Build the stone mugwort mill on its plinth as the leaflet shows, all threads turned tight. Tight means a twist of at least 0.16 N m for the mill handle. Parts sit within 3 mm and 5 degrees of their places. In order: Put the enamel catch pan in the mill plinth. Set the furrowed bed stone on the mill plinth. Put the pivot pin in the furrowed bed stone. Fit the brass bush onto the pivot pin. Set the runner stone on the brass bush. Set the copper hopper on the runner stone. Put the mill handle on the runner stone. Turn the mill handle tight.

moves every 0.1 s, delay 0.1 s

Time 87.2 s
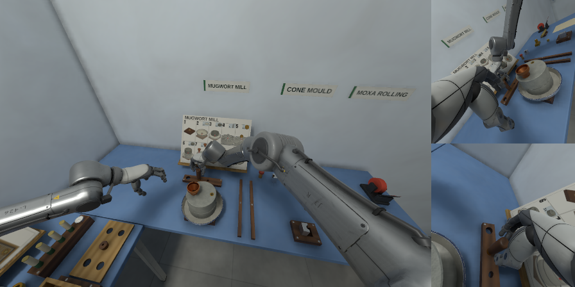C536 R472658395500600500423500564041t514522634i526579635m507579635r490543571e535561320 L431628346519597517428525435076t511495634i526403635m507404636r489456571e345574257

Rt502510500i500490500m500490500
Rt501509500i500495500m500494500
Rt500502500i500495500m500496500
Rt500498500i500499500m501500500
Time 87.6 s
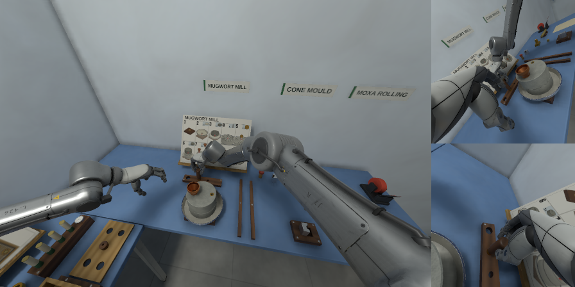C536 R472658395500600500423500564023t515531634i526571636m507571635r490543571e536561320 L431628346519597517428525435076t511495634i526403635m507404636r489456571e345574257

Rt501510497i499493498m500495498r500500498
Rt502524492i498489496m499489496r500500497
Rt503531488i497484494m499486494r500500497
R501497498t503529488r500500497
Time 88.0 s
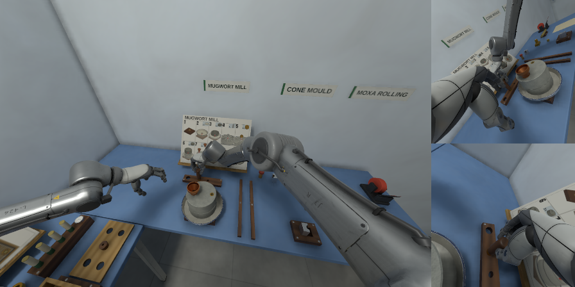C536 R472658395500600500423500564020t516533633i526569635m506568634r490543569e536561320 L431628346519597517428525435076t511495634i526403635m507404636r489456571e345574257

R501490498t503529488i498483494m500486494r500500497
R501480498t502529489i498483494r500500497
R502467498t502528489r500500497e505476502
R502456498t502527490i497484495m499487495r500501497e506467501
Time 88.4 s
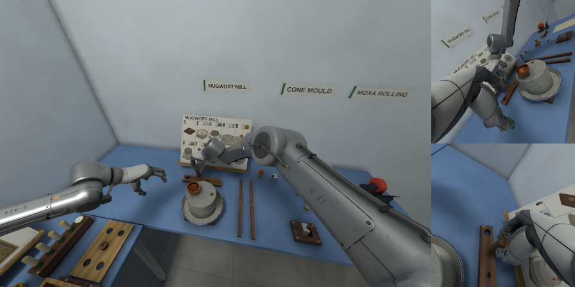C536 R472650395500600500423500564019t516533633i527568635m507568634r490544565e537554321 L431628346519597517428525435076t511495634i526403635m507404636r489456571e345574256

R502448498t501525491i497486495m499488495r500501497e500459499
R502446497500499500500t501523492i497487496m500489496e501459497
R505449490500494500500t501520493i497488496m500490496r499501498
R510457481499489500500t501519494i498489497m500491497
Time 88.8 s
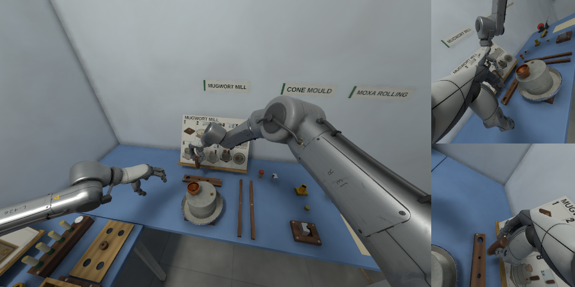C536 R472629394500600501421500561019t516533633i526568635m507568635r489545561e541534320 L431628346519597517428525435076t511495634i526403635m507404636r489456571e346574257

R514473473499485501500t500518495r500502499
R515488468499482501500t500518494
R516496467499481500500t500518494m500492496
R516499467499481500500t500517495i498491497m500493497
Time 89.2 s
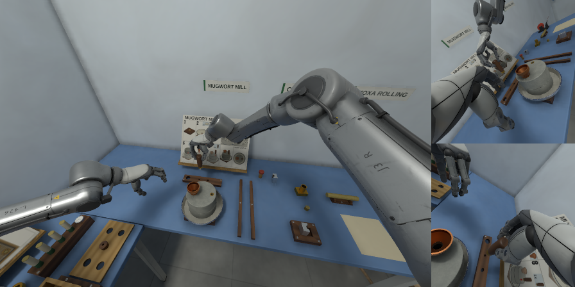C536 R477621383499600501410499543019t516532634i526568635m506568635r489547560e551527319 L431628346519597517428525435076t511495634i526403635m507404636r489456571e345574257

R515500466499481500500t500517495
R516500466499480500500t500518494i498490496m500492496
R516500467499480500500t500519494m500492497
R516500467499481500500t500520494i498489497m500491497
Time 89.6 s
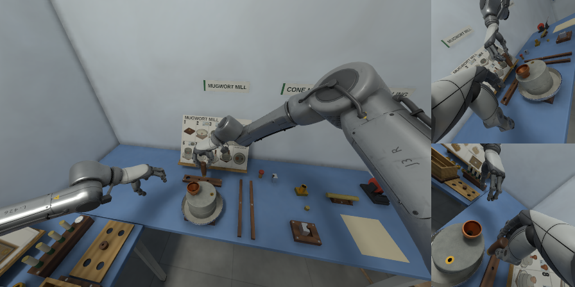C536 R483621369500600501401500515020t516532634i526568635m507568634r489547560e562525319 L431628346519597517428525435076t511495634i526403635m507404636r489456571e345574257

R516500467499481500500t501524492i498488496m500490496
R515500467499481500500t501524492i497487496m499489496
R514500470499483500500t500523492
R513501474499485500500t500521493i498488496m500490496
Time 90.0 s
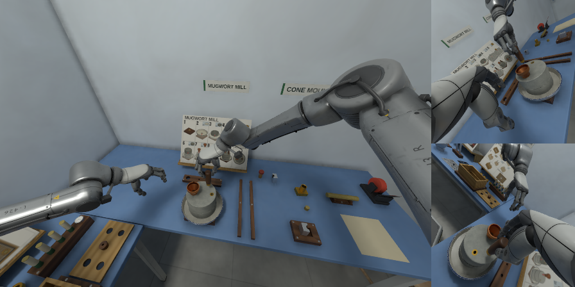C536 R489621356500600501401500488019t516533634i526568635m506568635r489547560e570524317 L431628346519597517428525435076t511495634i526403635m507404636r489456571e345574257

R510502481499489500500t500521493
R506503487499493500500t500520493m500491496
R504504493499496500500t499519494i498489497
R502505496499497500500t499518494i498490497m500492497
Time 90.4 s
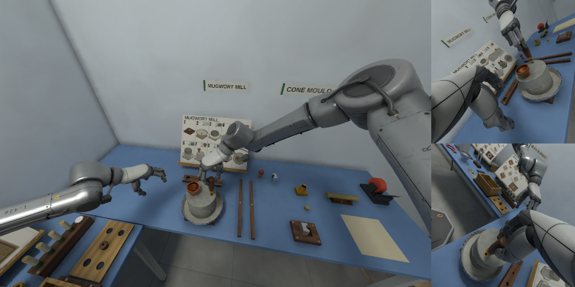C536 R492623349499600500404499473019t516533634i526568635m506568635r489547560e574524317 L431628346519597517428525435076t511495634i526403635m507404636r489456571e345574257

R501503498500493500500t499518494
R501500499500486500500t499517495
R501499499500478499500t499517495
R500499499500470499500t499517495i498491497
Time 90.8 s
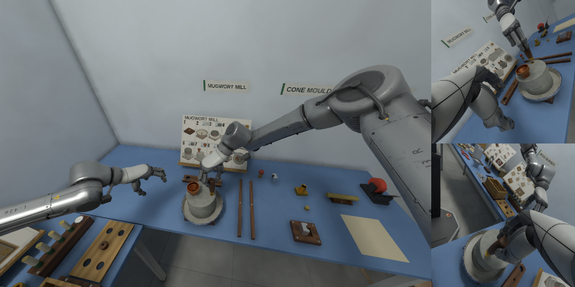C536 R493624349499600499409499459020t516532634i527568635m507568635r489547560e572526318 L431628346519597517428525435076t511495634i526403635m507404636r489456571e345574257

R500499499500460500500t499517495m500493497
R501499498500453500500t499516495
R501499498500451500500t499516495
R500499498500451499500t499516495e454525504
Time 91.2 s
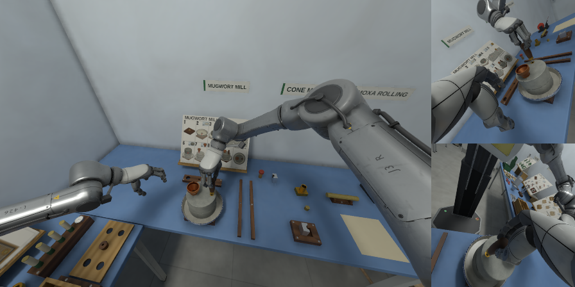C536 R493624349499600500449499414020t516532634i526568635m507568635r489547560e560533321 L431628346519597517428525435076t511495634i526403635m507404636r489456571e345574257

R500499498500450499500t499517495
R501500498500450499500t499518495
R501499498500450499500t499518495m499492497
R501499498501450499500t499518494
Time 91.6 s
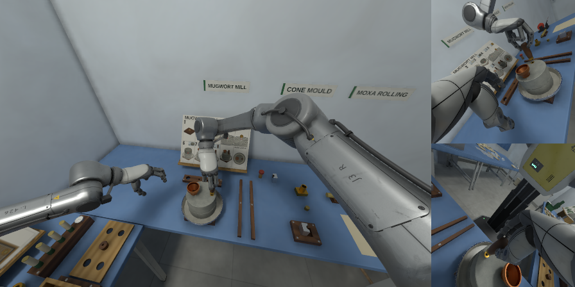C536 R493624349499600499521499402020t516532634i526568635m507568635r489547560e543539321 L431628346519597517428525435076t511495634i526403635m507404636r489456571e345574257

R501499499501451499500t499517495e466488490
R501499498500450499500t499516495m500493497
R501498498500450499500t499516495
R501499499501450499500t499516495e491481492
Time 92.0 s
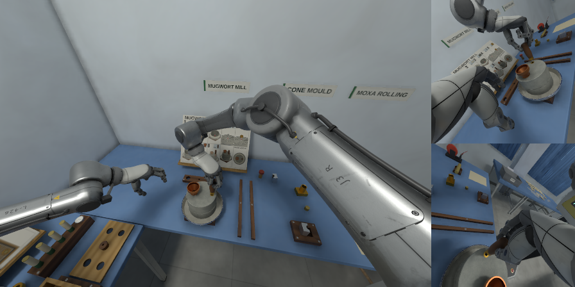C536 R493624349500600499581500442020t516532634i526568635m507568635r489547560e530534317 L431628346519597517428525435076t511495634i526403635m507404636r489456571e345574257

R501499499501450500500t499516495
R501499499500450500500t498517495
R501498499500450500500t498517495
R501498499501452500500t498517495
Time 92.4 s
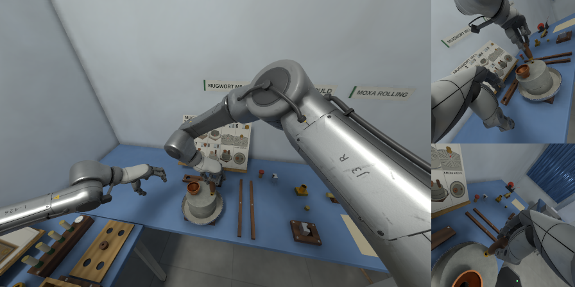C536 R493624349500600500599500513020t516532634i526568635m507568635r489547560e528524314 L431628346519597517428525435076t511495634i526403635m507404636r489456571e345574257

R501498498501459500500t498517495
R500498498500468500500t498517495
R501499499500478500500t498517495
R501499499500485500500t498516495
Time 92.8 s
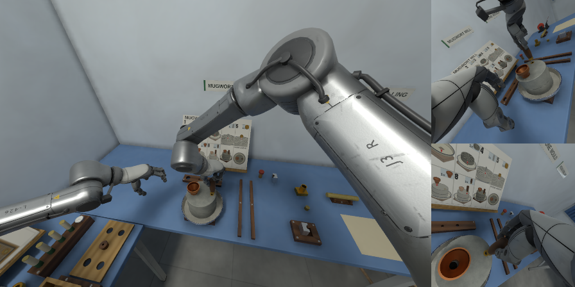C536 R493624349500600500577500564020t516532634i526568635m507568635r489547560e531514312 L431628346519597517428525435076t511495634i526403635m507404636r489456571e345574257

R501499499500491500500t498516495
R501499498501496500500t498516495
Rt498517495
R501499498500500501500t498517495
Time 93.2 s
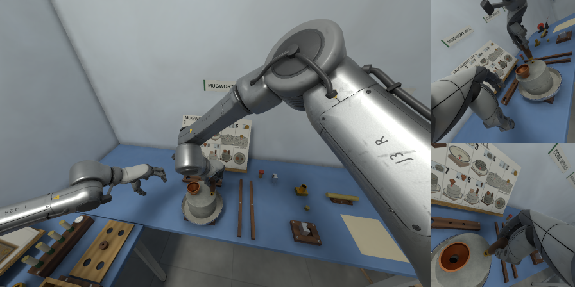C536 R493624349501600501569499573020t516532634i526568635m507568635r489547560e533512311 L431628346519597517428525435076t511495634i526403635m507404636r489456571e345574257

Rt498517495
R501499499t498517495
Rt498517495
Rt498517495
Rt498517495
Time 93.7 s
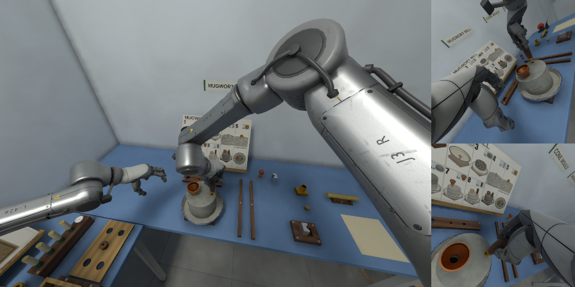C536 R493624349500600500569500573020t516532634i526568635m507568635r489547560e533512312 L431628346519597517428525435076t511495634i526403635m507404636r489456571e345574257

R500499499t498517495
Rt498517495
R501499499t498516495
Rt498516495
Rt498517495
R501500499t498517494
R500502499t497517494
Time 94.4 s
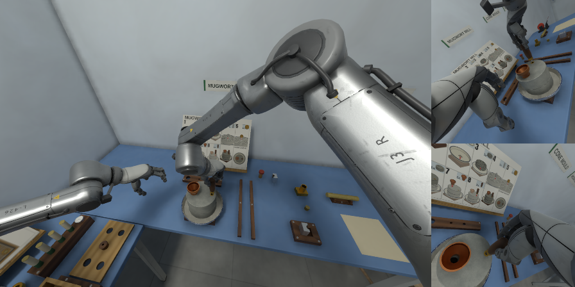C536 R493624349500600500569500573020t516532634i526568635m507568635r489547560e533512312 L431628346519597517428525435076t511495634i526403635m507404636r489456571e345574257

R499504499t497517495
R500504499t498519494i497490497m500492497
R500504499t498520493i497489496m500491496
R500504499t498520493
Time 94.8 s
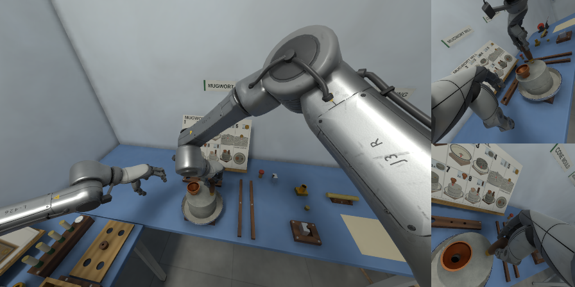C536 R492626349500600500569500573020t516532634i525568635m507568635r489547560e532514312 L431628346519597517428525435076t511495634i526403635m507404636r489456571e345574257

R501504499t498521493
R501504499t498522492i498488496m500491496
R501503499t498523492m500490496
Rt498523492
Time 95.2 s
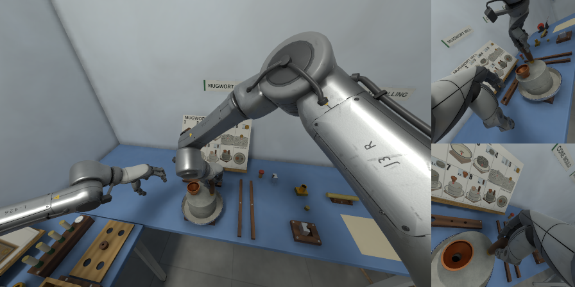C536 R492628350500600500569500573019t516532633i525568635m507568634r489547560e532515313 L431628346519597517428525435076t511495634i526403635m507404636r489456571e345574257

Rt498524492i498487496
Rt498524492
Rt498524492i498488496
R501501499500501500500t498523492
R502501499500502500500t497522492m499491496
R502500498500508500500t497522492i498489496
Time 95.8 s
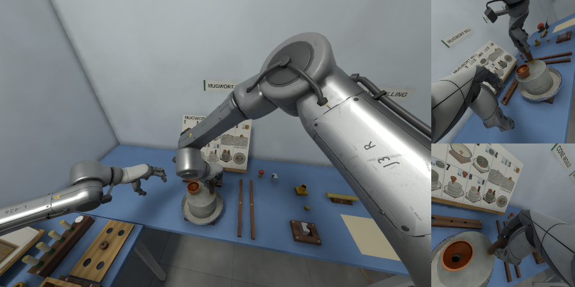C535 R492628350500600500570500572019t516532634i526568635m507568634r489547560e532515313 L431628346519597517428525435076t511495634i526403635m507404636r489456571e345574257

R502500498500518500500t497521493
R502500499500531500500t497522492e488517503
R502500499500543500500t497523492i498488496m500490496
R501500499500551500500t497524491
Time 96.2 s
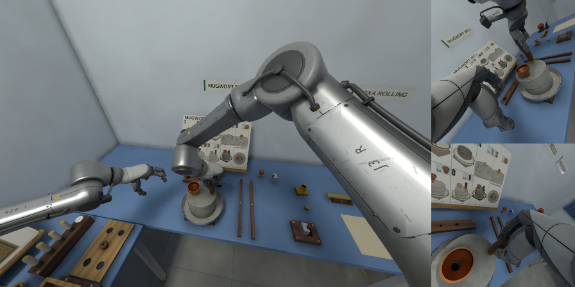C536 R493628350500600501590500544019t516532633i526568635m506568634r489547560e528521314 L431628346519597517428525435076t511495634i526403635m507404636r489456571e345574257

R501500499500554500500t497525491i498487496
R502500498500554500500t497524491
R502500498500554500500t497524492
R501500498500554500500t497523492i498488496
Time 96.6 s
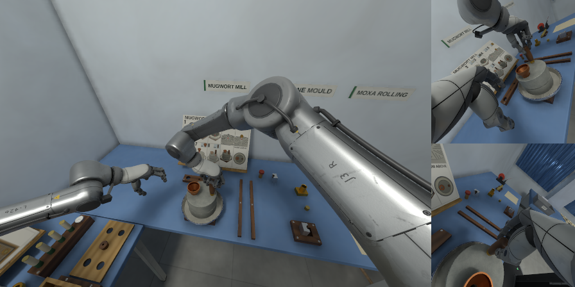C536 R493628349500600501594500466019t516532633i526568635m507568634r489547560e529536317 L431628346519597517428525435076t511495634i526403635m507404636r489456571e346574257

R501500498500554500500t497523492
R502501498500554501500t496522492i498489496m500491496e522524508
R502501499500554501500t496521493
R502501499500555501500t496521493m500491497
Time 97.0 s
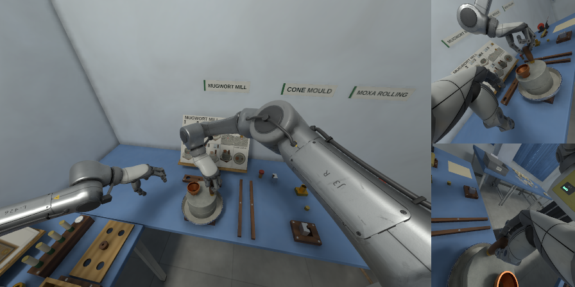C536 R493628349501600500550500413019t516532633i526567635m507568634r489547560e535543320 L431628346519597517428525435076t511495634i526403635m507404636r489456571e346574257

R502500498500555501500t496521493
R501500498500554501500t496522493e547499504
R501500499500554501500t496522492m500491496
R501501499500555501500t496522493
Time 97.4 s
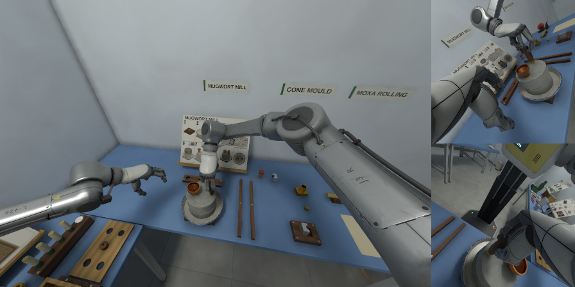C536 R492628349501600500463501407019t516532634i526567635m507568634r489547560e559543322 L431628346519597517428525435076t511495634i526403635m507404636r489456571e345574257

R501501498500555501500t496521493
R502500498500554502500t496523492e546484491
R501500499500554502500t496524492i497489497
R501501499500554501500t497524491i497488496m499490496
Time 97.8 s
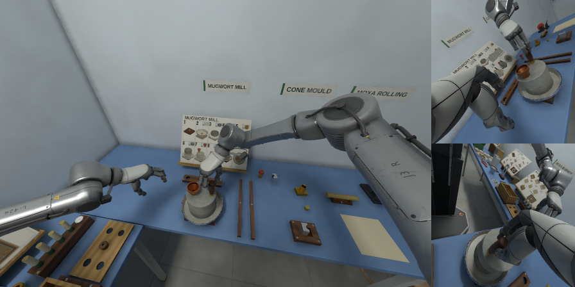C536 R492628349501600499407500463019t516532634i526567635m507568634r489547560e578535319 L431628346519597517428525435076t511495634i526403635m507404636r489456571e345574257

R501500498501554501500t497524491
R500500498501554501500t496524491
R500501498501555500500t496524491
R500500499500555500500t497526491
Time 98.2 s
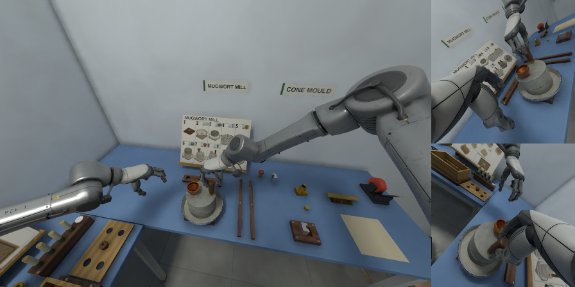C536 R492628350499600499409500542019t516532633i526567635m507567634r489547560e574519315 L431628346519597517428525435076t511495634i526403635m507404636r489456571e345574257

R500500500501554500500t497527490e448469495
R501500500502554500500t497527490i498487496m500490496e459488499
R502501499501555499500t497527490i498488496e470505504
R503501499501555498500t496527490e470513506
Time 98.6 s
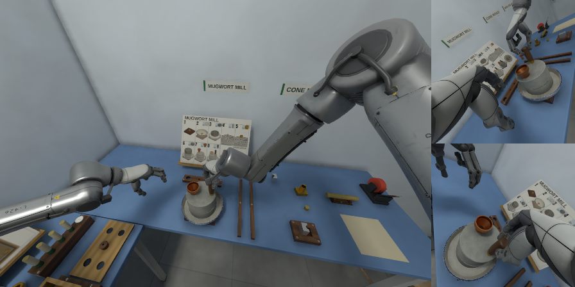C535 R492628350498600499458500591019t516532633i526567635m507567634r489547560e561511314 L431628347519597517428525435076t511495634i526403635m507404636r489456571e345574257

R503501498500554498500t496525491m500491496e466516506
R501501498500554498500t496525491i498489496
R501500498501554498500t496524492m499492497e467523506
R501500497501549498500t496524492
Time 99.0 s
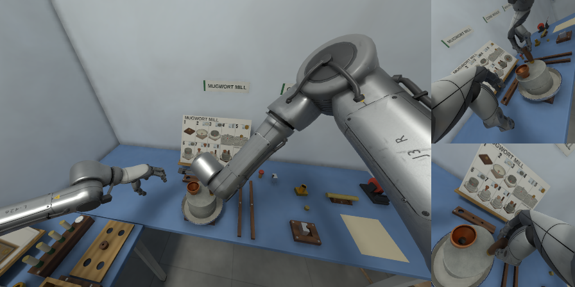C535 R493628350498600500537501593019t516532633i526567635m507567634r489547560e548516316 L431628347519597517428525435076t511495634i526403635m507404636r489456571e345574257

R502501497500541499500t496524492
R501500498500527499500t496523492
R501500498500512499500t495523492
Rt495523492
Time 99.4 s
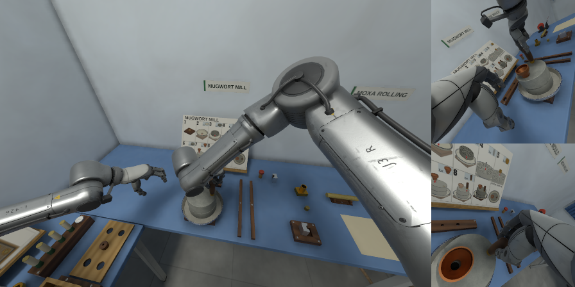C536 R493628350499600500583500556019t516532633i526567635m506568634r489547560e540524317 L431628346519597517428525435076t511495634i526403635m507404636r489456571e346574257

Rt495524491m500491496
Rt495524491
Rt497512496i499494498m500495498
R501500499500499500500t500499500i500499500m499500500
R501500499500497500500i500501500m500501500
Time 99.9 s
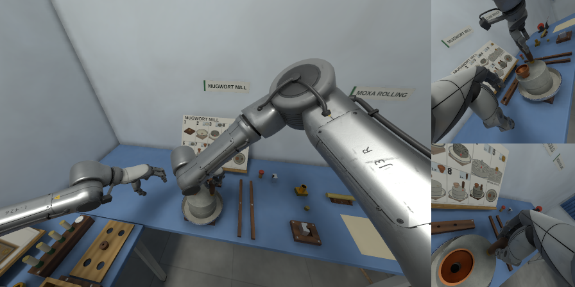C536 R493628350500600500584500554021t515531633i526568635m506568634r489547560e539524317 L431628346519597517428525435076t511495634i526403635m507404636r489456571e345574257

R501500499500496500500
R501500499500490500500t500501500i500501500m500501500
R502499498500481500500t500499500i500501500m500501500
R502499499500469500500t499496500i500505500m500506500
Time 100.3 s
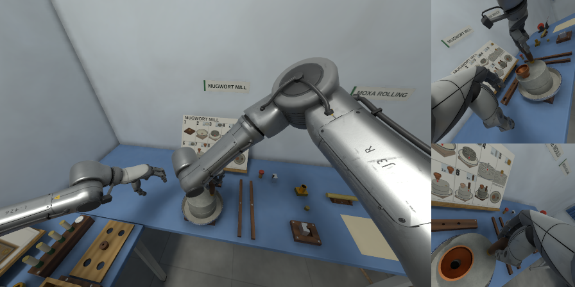C536 R493629349500600500574500567024t515529634i526569635m506569634r489547560e542523317 L431628346519597517428525435076t511495634i526403635m507404636r489456571e346574257

R502499499501457500500t499492500i500509500m500509500r500498505e527491500
R501499499501450501500t499493500r500497507
R501498498500447501500t499497501m500504501r500497507e544494499
R501499498500446501500r500499506
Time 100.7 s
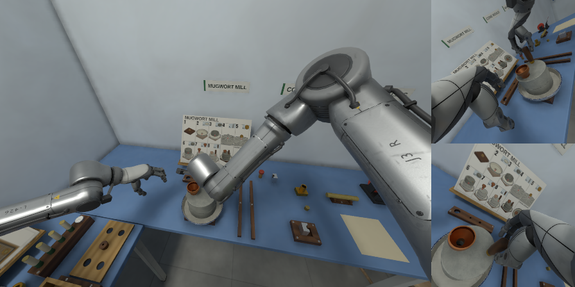C536 R493628350500600501513499599040t514522634i526578635m506578635r489544567e556519317 L431628346519597517428525435076t511495634i526403635m507404636r489456571e345574257

R501499498500445501500t500501500i499501500e549505498
R501499499500446501500
R501499499500446501500r500500501
R502499499499446501500
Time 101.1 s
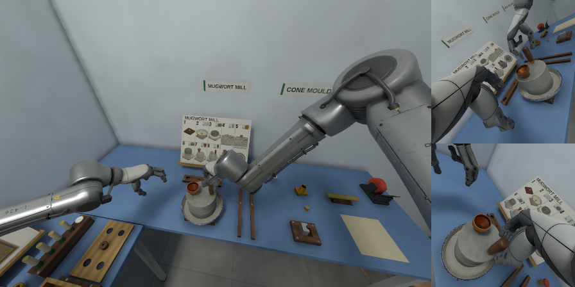C536 R492629349500600500438500578040t514523634i525579635m506579635r489543571e575521316 L431628346519597517428525435076t511495634i526403635m507404636r489456571e345574257

R502499499499446501500
R501498499500446501500
R501498499500446501500e490512506
R501499499499446501500
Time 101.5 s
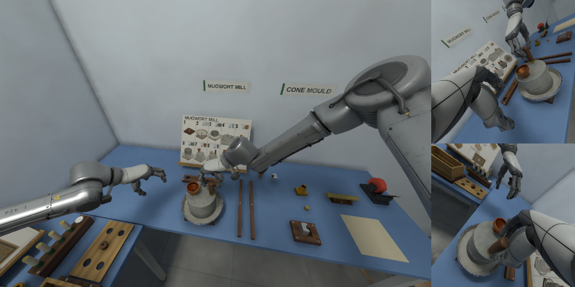C536 R492629349500600501400500509040t514523634i525579635m506579635r489543571e576523316 L431628346519597517428525435076t511495634i526403635m507404636r489456571e345574257

R502500499499446500500
R501499500499447500500
R501498499499447500500
R501498498499446500500
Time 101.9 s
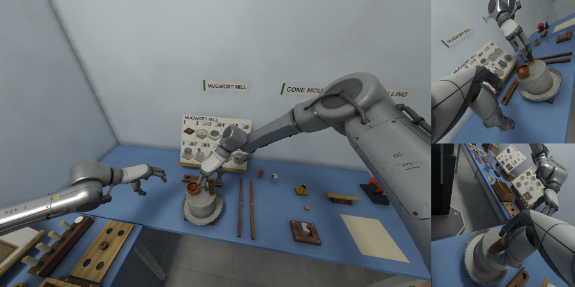C536 R492629349500600500418500443040t514523634i525579635m506579635r489543571e567529319 L431628346519597517428525435076t511495634i526403635m507404636r489456571e345574257

R500498499500446499500e456535507
R500499499500446499500e458538504
R501500499500447499500
R501499499500447499500
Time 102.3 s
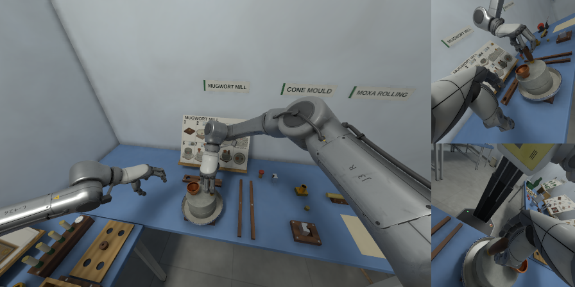C536 R493629349499600500494500400040t514523634i525579635m506579635r489543571e546543322 L431628346519597517428525435076t511495634i526403635m507404636r489456571e345574256

R500498498500446499500
R500498498501446499500
R500498498501447499500
R501498499501446499500
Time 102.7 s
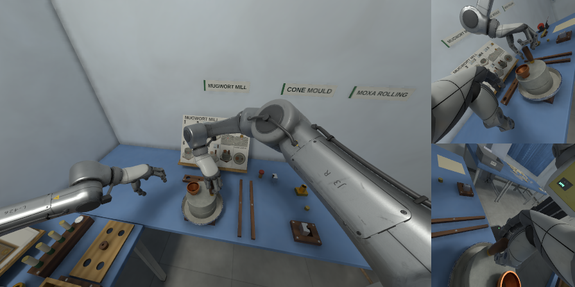C536 R493629349500600500567500426040t514523634i525579635m506579635r489543571e532540319 L431628346519597517428525435076t511495634i526403635m507404636r489456571e346574257

R501498499500446499500
R500498499500446499500e490478493
R500498499501446499500
R500499499501446500500
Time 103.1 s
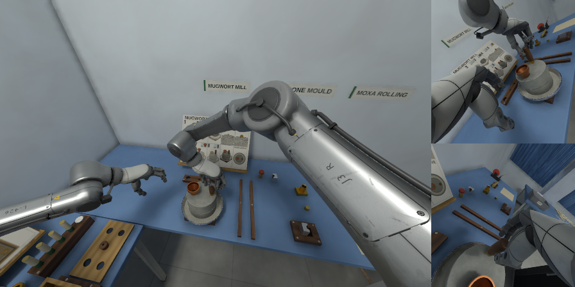C536 R493629349500600500599500487040t514523634i525579635m506579635r489543571e528532317 L431628346519597517428525435076t511495634i526403635m507404636r489456571e346574257

R500498499500447500500
R500498498500451500500
R500498498500460500500
R500498498500473500500
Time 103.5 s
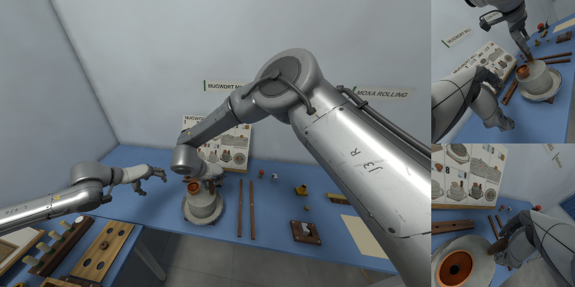C536 R493629349500600500577500564040t514523634i525579635m506579635r489543571e531518314 L431628346519597517428525435076t511495634i526403635m507404636r489456571e345574257

hold
R501499499501498500500
hold
hold
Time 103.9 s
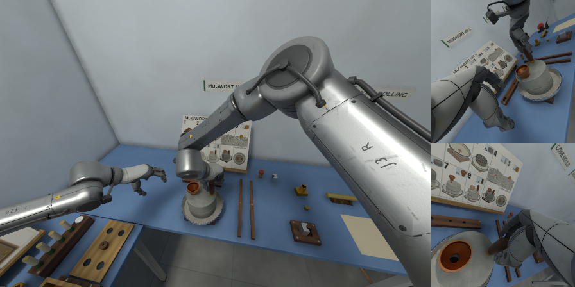C536 R493629349500600501570499572040t514523634i525579635m506579635r489543571e532516313 L431628346519597517428525435076t511495634i526403635m507404636r489456571e345574257

Rt500503500i500498500m500497500
Rt501506500i500494500m500493500
Rt501509500i500491500m500490500
Rt501508500i500491500m500495500
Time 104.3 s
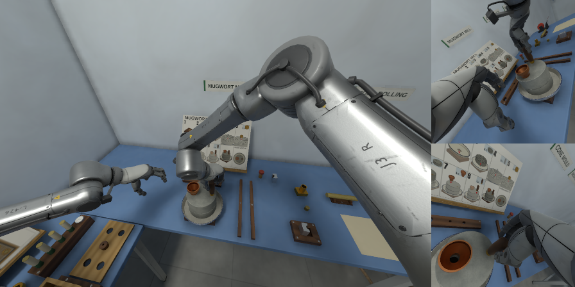C536 R493629349500600501570499571031t515527634i525575635m506574635r489543571e532516313 L431628346519597517428525435076t511495634i526403635m507404636r489456571e345574257

Rt500499500i500496500m500495500
R501499499500501500500t500501500i500501500m500499500
R501499499500502500500t501514496i499495498m500493497r500500498
R501500499500503500500t503527491i499489496m500489494r500500497
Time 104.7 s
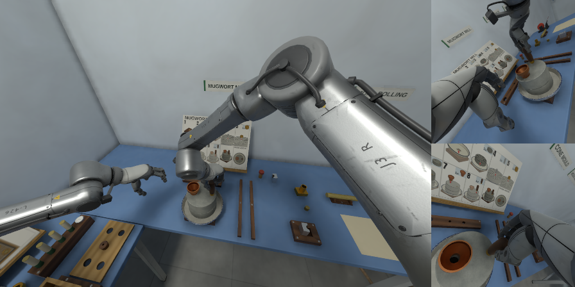C536 R493629349500600501571499571024t515529634i525570635m506568635r489543571e532516313 L431628346519597517428525435076t511495634i526403635m507404636r489456571e345574257

R501499499500505500500t503532487i498485495m500486493r500500497
R501499499500508501500t503530488r500500497
R501499499500516501500t502523492i498488496m499490496r500500497
R501499499500525500500t502522493i498488497m499490497r500500497
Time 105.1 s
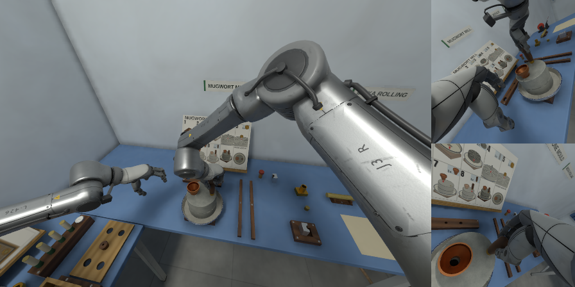C536 R493629349500600500580500560019t516533633i526569635m507566634r489543566e531519314 L431628346519597517428525435076t511495634i526403635m507404636r489456571e345574257

R501499500500537500500t502524491i498487496m499489496r500501497
R501499499500547500500t502525491r500501497e489528505
R501499499500552500500t502524492m500491496r500501497
R501499499500553500500t501522493i498489497m501492497
